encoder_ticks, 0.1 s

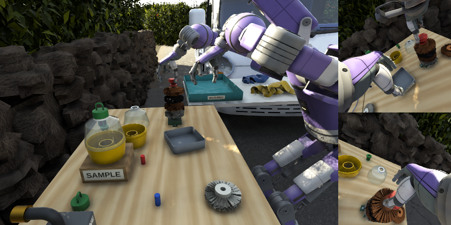R joints -33 142 81 93 72 -85 77, 622 -169 230, 0 0 -100, 93 -37 0, 62, tips 23 6 124, 24 83 126, 6 82 125, -10 40 66. L joints 144 25 -81 115 77 -98 88, 476 -2 258, 0 0 -100, -100 0 0, 62, tips 15 -8 124, 24 -85 125, 6 -86 125, -10 -40 66. Torso joints 310. Base. Camera 651 820 466, -3 -92 -38, -100 5 -5
1672,3664,2968,3110,2868,1079,2920,62,23,6,124,24,83,126,6,82,125,-10,40,66,3689,2331,1129,3355,2924,932,3048,62,15,-8,124,24,-85,125,6,-86,125,-10,-40,66,310,0,0,2048

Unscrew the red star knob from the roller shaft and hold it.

1682,3635,2965,3156,2871,1072,2933,65,13,2,123,24,84,126,6,83,125,-10,40,65,3689,2332,1129,3355,2923,933,3048,62,15,-9,124,24,-86,125,6,-85,125,-10,-40,66,310,0,0,2048
